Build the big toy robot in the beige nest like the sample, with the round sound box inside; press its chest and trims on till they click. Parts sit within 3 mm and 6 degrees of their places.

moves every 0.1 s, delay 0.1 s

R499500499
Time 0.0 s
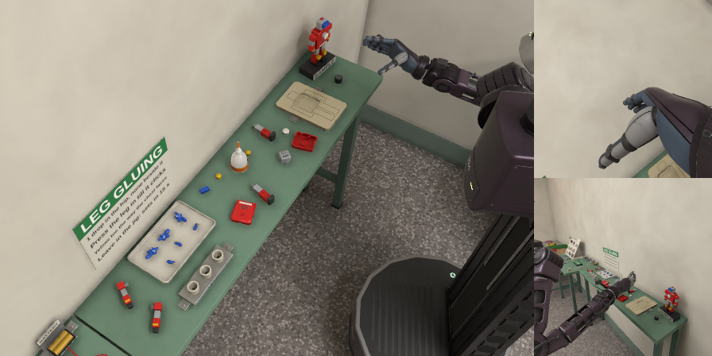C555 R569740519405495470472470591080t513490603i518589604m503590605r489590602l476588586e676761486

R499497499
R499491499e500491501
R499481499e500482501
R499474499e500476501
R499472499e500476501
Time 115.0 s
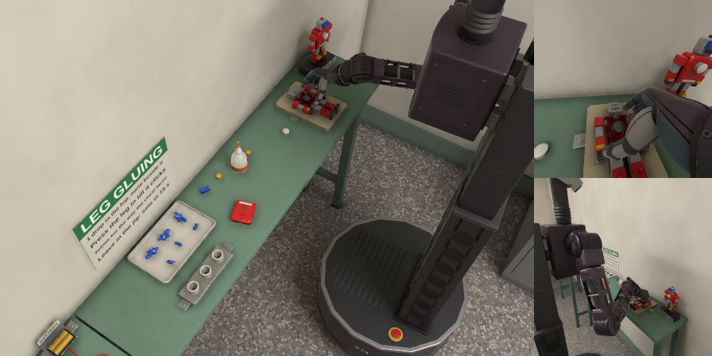C555 R531792534454586477454500589047t513498604i512580605m505537562r492534555l482533550e631763527

R510495485499480501500
R510496485499481500500
R510497485500481500500
R510497485500481500500
R509498487500482500500
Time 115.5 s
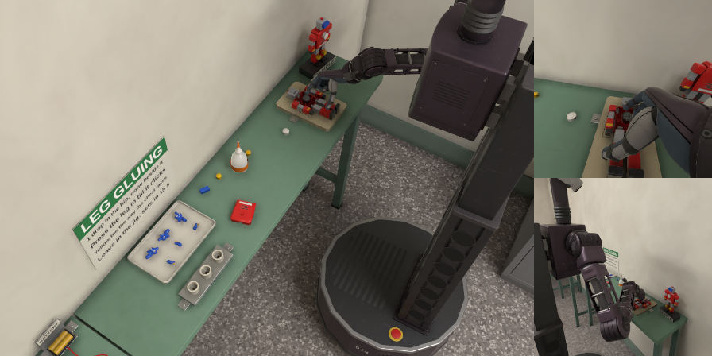C555 R537790527463585463428499570048t513498604i512580605m505537562r492534555l482533550e637755539

R507497489499485500500
R505498492499489500500
R503499494499493500500
hold
hold
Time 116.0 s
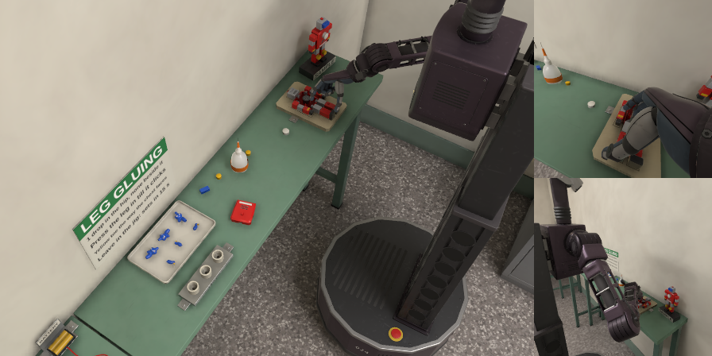C555 R540789523471585456416500554048t513498604i512580605m505537562r492534555l482533550e638750546

hold
B500502500
B501510500
B502522500
R498499497501500500500 B502535501
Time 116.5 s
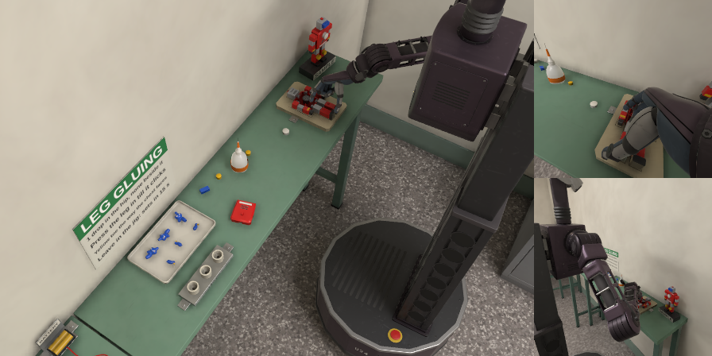C555 R538789520471585455416500554048t513498604i512580605m505537562r492534555l482533550e636750542

B503546501
B504554501
B504560501
R500501501 B504565501
B505566501
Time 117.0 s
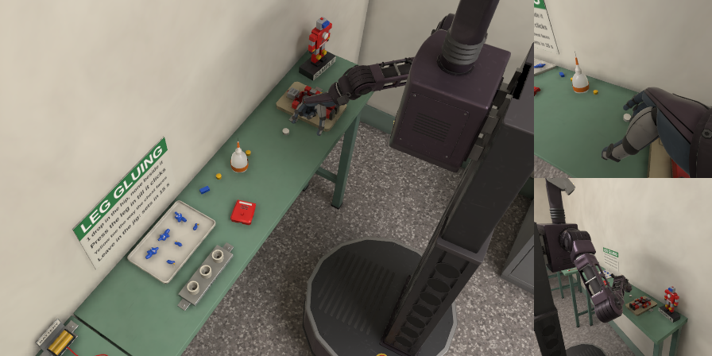C555 R522789495471585456415499553048t513498604i512580605m505537562r492534555l482533550e620750518

B505566501
B504564501
B504557501
B504549501
B503540501
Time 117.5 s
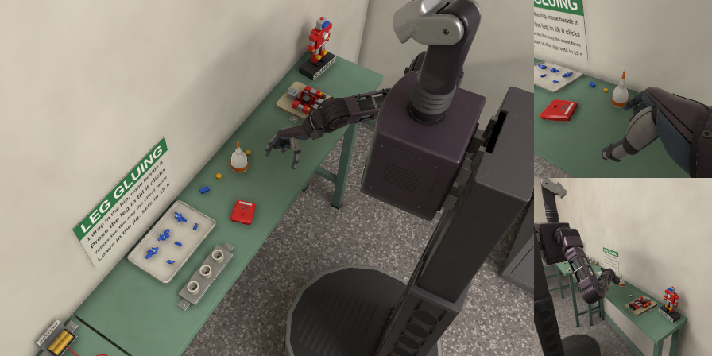C555 R505789467472585456415499553048t513498604i512580605m505537562r492534555l482533550e603749492

B502530501
B501517500
hold
hold
hold
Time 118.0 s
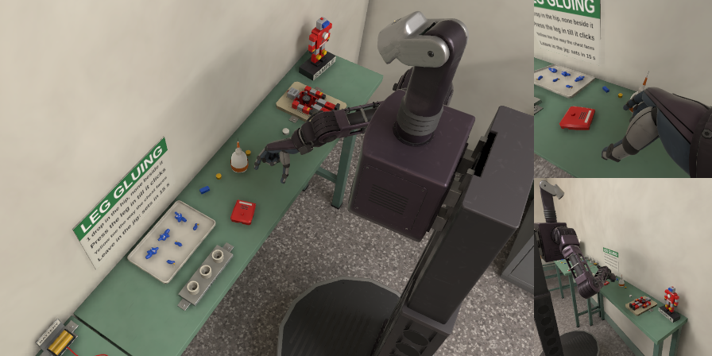C555 R500789460472585456415499553048t513498604i512580605m505537562r492534555l482533550e599749484

hold
hold
R496500496500499500500
R494501494500497500500
R489503489500494500500
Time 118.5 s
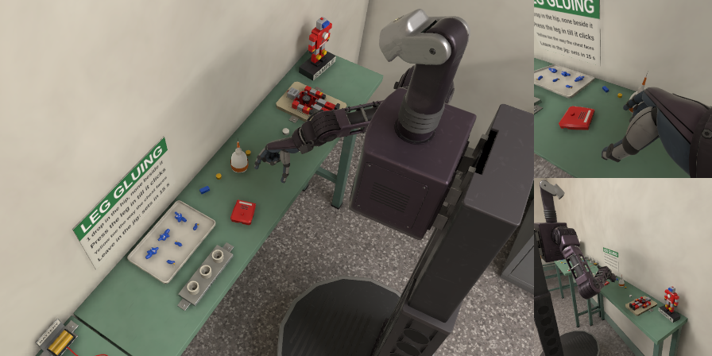C555 R499789460472585455414499552048t513498604i512580605m505537562r492534555l482533550e598750485

R484505483500490500500
R477508478500487500500
R474511475500485500500
R475514476500486500500
R480515480500488501500
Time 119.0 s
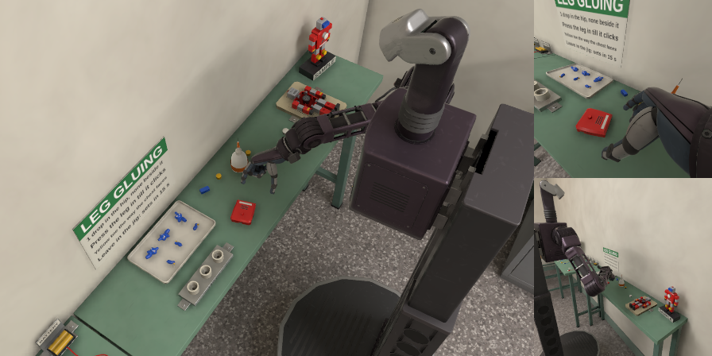C555 R490793450482585451406499533048t513498604i512580605m505537562r492534555l482533550e584753485

R486513486500492501500
R492510491500496500500
R497505496500498500500
R499502498
hold
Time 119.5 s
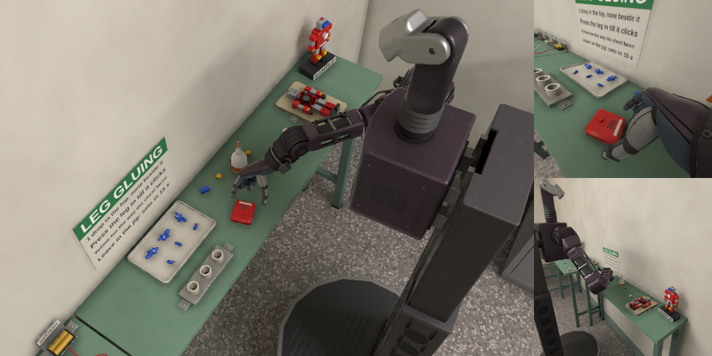C555 R486798446486585449403499525048t513498604i512580605m505537562r492534555l482533550e579754484

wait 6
R501500499
hold
hold
hold
R497500496
R494501492
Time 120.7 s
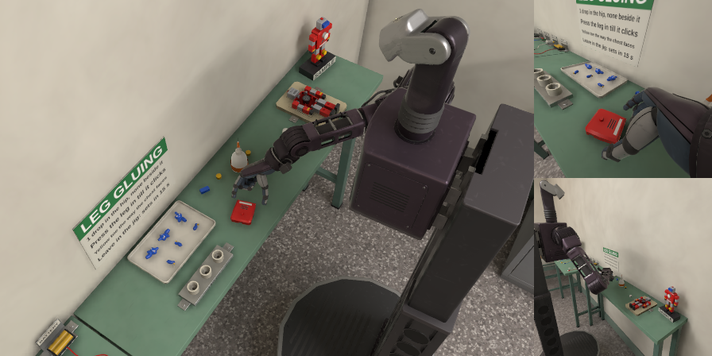C555 R486798446485585449403499525048t513498604i512580605m505537562r492534555l482533550e579755484

R491505487
R490509484500500499500
R492512487
R496514494t500502500
R500512499t500507501i500495501m500500499
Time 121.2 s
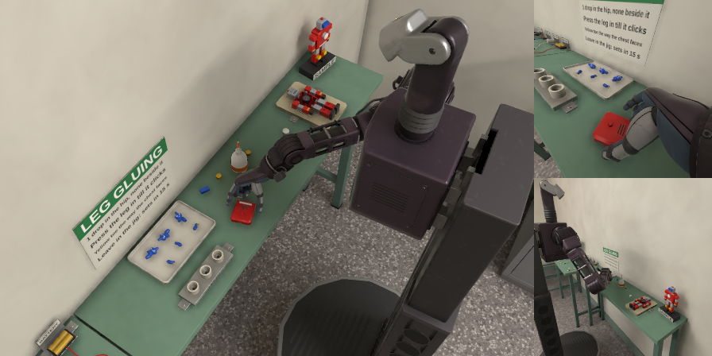C555 R482801440486585449403499525048t513498604i512580605m505537562r492534555l482533550e575758479

R501509500t500501500i500499500m500500501
R500504499t500505501i500495501m500500499
Rt500499500i500502500m500500501
Rt500498500i500501500
Rt500502499i500500499
